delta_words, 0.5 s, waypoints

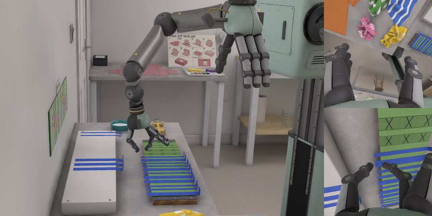R -61 652 1705, 14 99 1, 98 -14 10, 20, tips 0 -20 146, 23 102 129, 0 17 146, -23 101 131. L 170 192 972, 0 100 0, -40 0 92, 126, tips 0 76 145, 23 -74 147, 0 -74 147, -23 -74 147. Base. Camera 720, 1 27 96, 100 -3 0

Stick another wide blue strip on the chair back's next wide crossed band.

R left 45 up 22 near 137 tipnear 2 tipleft 18 close 1t500502500i500500500m500500500r500502498 L right 1 near 1 tipaway 0 B500500500
